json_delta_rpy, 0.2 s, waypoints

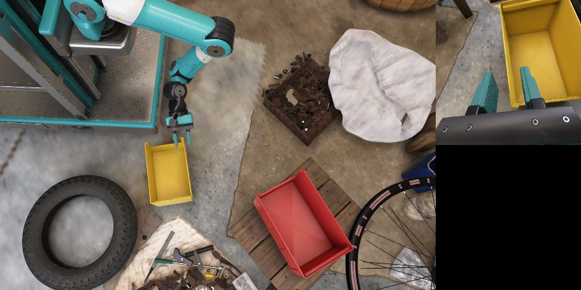R 444 -337 159, 15 -81 -57, -98 -20 3, 36. Camera 579 -689 1229, 0 31 -95, 100 5 1

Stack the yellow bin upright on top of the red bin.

{"arm": {"position": {"x": 4.3, "y": -13.9, "z": -21.2}, "rotation": {"roll": 0.1, "pitch": 0.0, "yaw": -0.3}}}
